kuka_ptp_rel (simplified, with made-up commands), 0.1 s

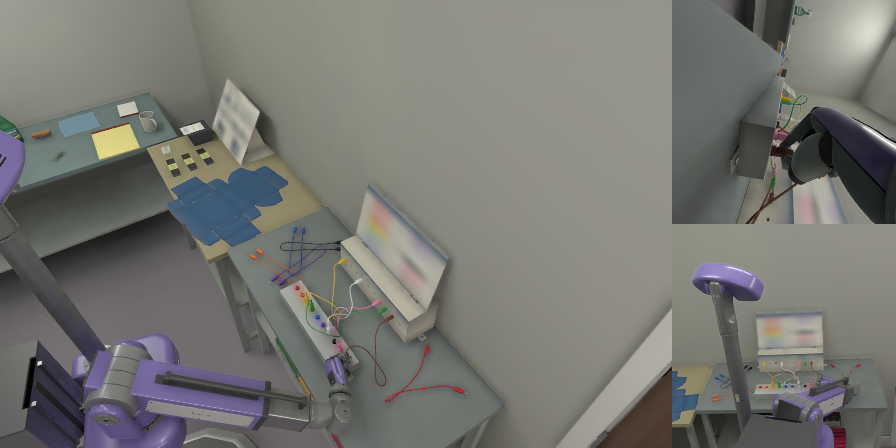R joints 18 64 96 -100 84 1, 636 38 58, 75 51 -42, -46 86 23, 0, tips 6 48 118, 15 66 123, 7 33 70, -8 29 64, -17 31 56. Torso joints 697. Base. Camera 400 -661 1392, 21 68 -70, 95 -32 -3

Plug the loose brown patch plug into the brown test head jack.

PTP_REL {A1 -0.38, A2 0.51, A3 -5.7, A4 -1.30, A5 -1.29, A6 -1.13}
SET_index({index_x 0.1, index_y 1.9, index_z 0.0})
SET_middle({middle_x 0.0, middle_y 1.0, middle_z -1.0})
SET_ring({ring_x -0.5, ring_y -0.5, ring_z 1.4})
SET_little({little_x 1.0, little_y 0.0, little_z -1.0})
